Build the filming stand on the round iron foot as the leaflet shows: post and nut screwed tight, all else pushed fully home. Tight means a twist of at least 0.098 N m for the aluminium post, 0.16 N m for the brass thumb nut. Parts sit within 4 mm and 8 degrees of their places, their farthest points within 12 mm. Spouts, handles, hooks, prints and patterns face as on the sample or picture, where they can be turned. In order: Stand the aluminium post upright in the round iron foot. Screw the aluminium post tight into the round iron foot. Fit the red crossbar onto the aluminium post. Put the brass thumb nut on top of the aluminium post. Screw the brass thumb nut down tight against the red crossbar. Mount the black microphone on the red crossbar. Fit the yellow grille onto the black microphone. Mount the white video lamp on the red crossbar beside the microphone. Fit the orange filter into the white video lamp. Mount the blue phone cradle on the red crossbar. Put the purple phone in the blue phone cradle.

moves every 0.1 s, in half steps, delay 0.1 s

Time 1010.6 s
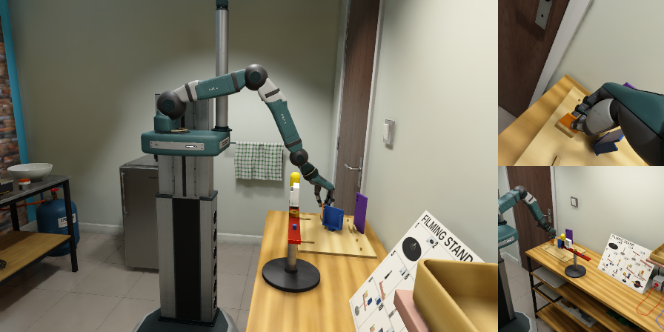C513 R580614560501599510599500486001t515538625i524554626m507554626e505487555

Rt502514494i498494497m499495496
Rt502519492i497492496m499492495
Rm499492495
R500498500i498491496m499491495
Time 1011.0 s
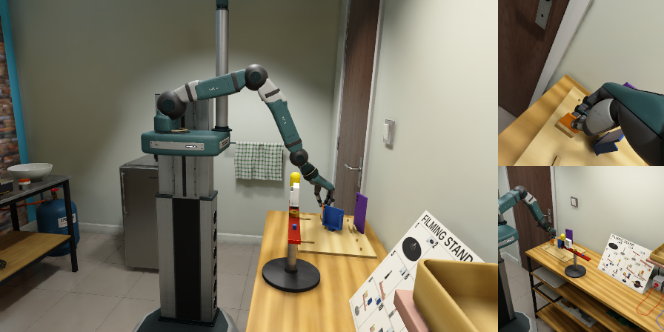C513 R580614560501599510599500486000t515540624i524553626m506553625e505487555

R500488500
R497474500
R494460501
R492446501
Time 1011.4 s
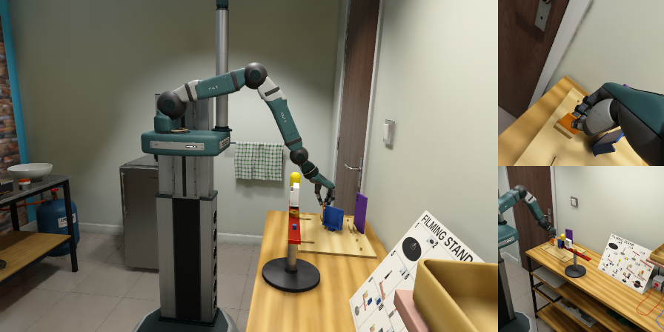C513 R580612560501599510599500486000t515540624i524553625m506553625e504485555

R482422501
R469402501500500503500
R455394503
R445392506502500504500
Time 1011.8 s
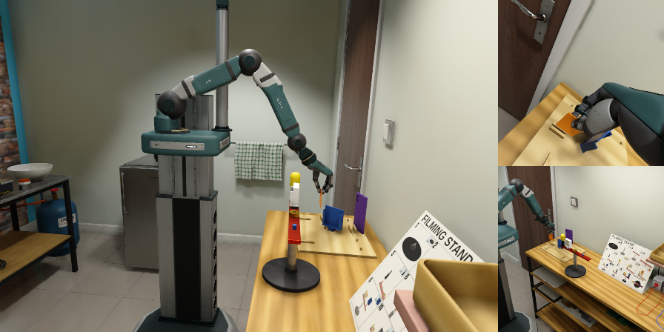C513 R576596560501599510599500486000t515540624i524553625m506553625e497471555

R441392505501500506500
R439392504501500506500
R439392504501500506500
R439392504501500506500
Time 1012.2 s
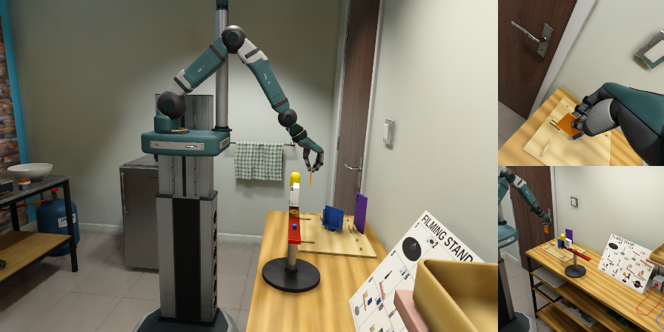C513 R564573561499599511599503486000t515540624i524553625m506553625e481451555

R439392504501500506500
R440394502501500506500
R448404503501500506500
R458422503501500506500
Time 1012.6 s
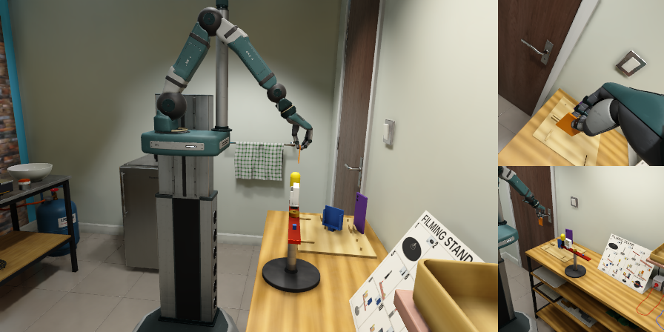C513 R551550561496599511599505486000t515540624i524553625m506553625e459437556

R476454502
hold
hold
hold
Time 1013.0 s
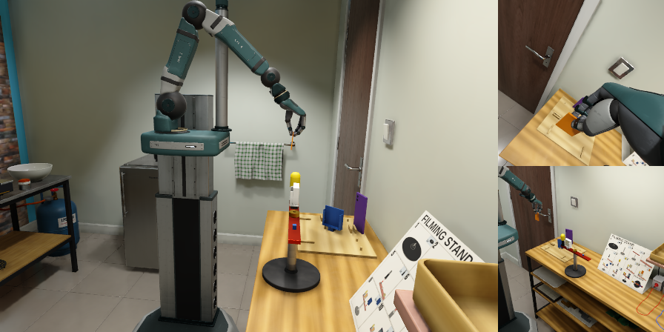C513 R545539562494599511599507486000t515540624i524553625m506553625e448433556

hold
hold
R498500499 B503500500
B510500500
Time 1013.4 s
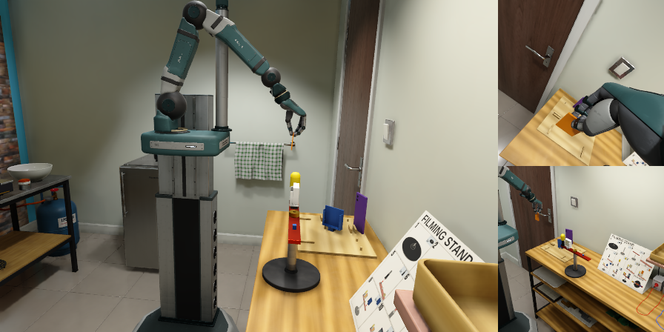C513 R545539562494599511599508486000t515540624i524553625m506553625e449433556

B521500500
B532500500
B543500500
B551500500
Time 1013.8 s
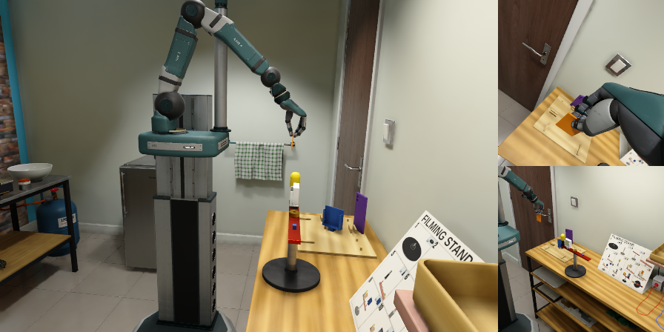C513 R544539554494599511599508486000t515540624i524553625m506553625e448433548

B558500501
B563500501
B567500501
B568500500
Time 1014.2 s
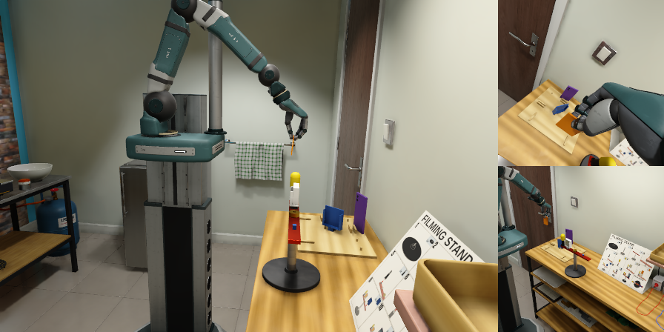C513 R541539530494599511599508486000t515540624i524553625m506553625e445433524

B567500500
B564500501
B559500501
B552500500
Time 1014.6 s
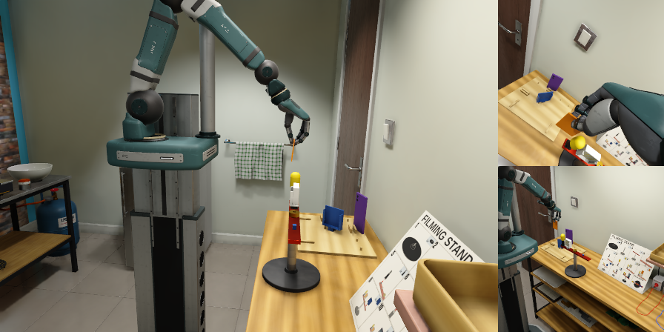C513 R538539501494599511599508486000t515540624i524553625m506553625e441433495

B544500500
B535500500
B524500500
B513500500
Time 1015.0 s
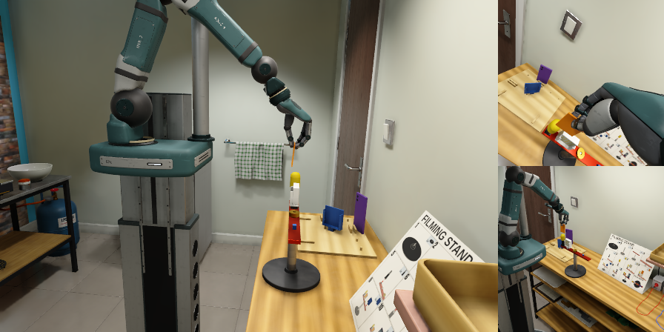C513 R535539482494599511599508486000t515540624i524553625m506553625e439433476

hold
hold
hold
hold
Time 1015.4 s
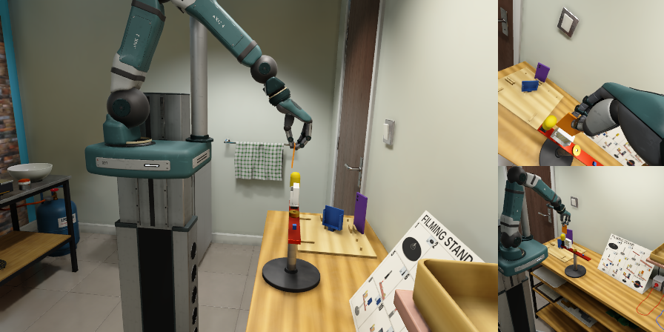C513 R535539479494599511599508486000t515540624i524553625m506553625e439433472

hold
hold
hold
R492516484499502492500
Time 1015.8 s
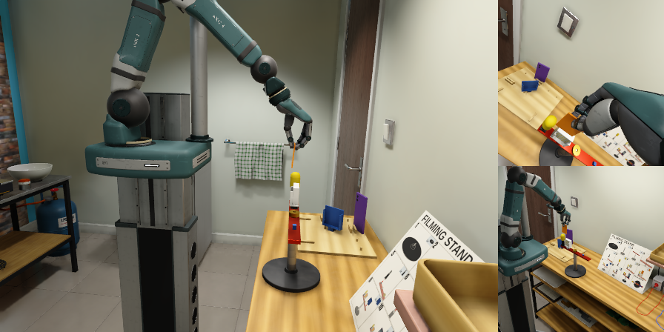C513 R535539479494599511599508486000t515540624i524553625m506553625e439433472

R487536467499504482500
R486546469497504480500
R491548478497502488500
R496532489499502494500
